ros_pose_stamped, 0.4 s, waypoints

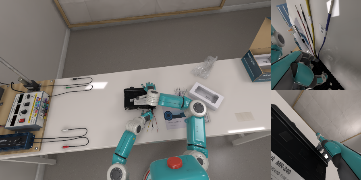R 433 -322 49, 19 -7 -98, 61 -77 17, 0, tips 43 63 53, 15 53 69, 3 59 74, -9 53 70, -21 46 60. L 367 -232 18, 59 -59 -56, 75 65 10, 20, tips 10 -10 82, 11 -51 83, 4 -29 49, -7 -26 44, -14 -26 40. Camera 181 4 808, 36 -33 -87, -77 -64 -7
right_pose: {position: {x: 0.4329, y: -0.3215, z: 0.0494}, orientation: {x: 0.938, y: 0.330, z: 0.078, w: 0.065}}
right_gripper: {position: 0.0000}
right_thumb: {thumb_x: 0.0427, thumb_y: 0.0631, thumb_z: 0.0529}
right_index: {index_x: 0.0154, index_y: 0.0532, index_z: 0.0686}
right_middle: {middle_x: 0.0032, middle_y: 0.0595, middle_z: 0.0735}
right_ring: {ring_x: -0.0095, ring_y: 0.0534, ring_z: 0.0699}
right_little: {little_x: -0.0210, little_y: 0.0458, little_z: 0.0602}
left_pose: {position: {x: 0.3673, y: -0.2320, z: 0.0176}, orientation: {x: 0.386, y: 0.793, z: -0.154, w: 0.444}}
left_gripper: {position: 0.0199}
left_thumb: {thumb_x: 0.0099, thumb_y: -0.0099, thumb_z: 0.0817}
left_index: {index_x: 0.0110, index_y: -0.0507, index_z: 0.0830}
left_middle: {middle_x: 0.0043, middle_y: -0.0287, middle_z: 0.0492}
left_ring: {ring_x: -0.0071, ring_y: -0.0261, ring_z: 0.0438}
left_little: {little_x: -0.0144, little_y: -0.0260, little_z: 0.0395}

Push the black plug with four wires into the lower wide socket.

right_pose: {position: {x: 0.4304, y: -0.3176, z: 0.0468}, orientation: {x: 0.940, y: 0.325, z: 0.077, w: 0.063}}
right_thumb: {thumb_x: 0.0420, thumb_y: 0.0629, thumb_z: 0.0529}
right_index: {index_x: 0.0153, index_y: 0.0512, index_z: 0.0696}
right_middle: {middle_x: 0.0029, middle_y: 0.0384, middle_z: 0.0655}
right_ring: {ring_x: -0.0085, ring_y: 0.0413, ring_z: 0.0649}
right_little: {little_x: -0.0212, little_y: 0.0455, little_z: 0.0601}
left_pose: {position: {x: 0.3736, y: -0.2382, z: 0.0158}, orientation: {x: 0.376, y: 0.796, z: -0.151, w: 0.448}}
left_gripper: {position: 0.0234}
left_index: {index_x: 0.0060, index_y: -0.0586, index_z: 0.0830}
left_middle: {middle_x: 0.0043, middle_y: -0.0287, middle_z: 0.0495}
left_ring: {ring_x: -0.0062, ring_y: -0.0261, ring_z: 0.0439}
left_little: {little_x: -0.0142, little_y: -0.0255, little_z: 0.0389}
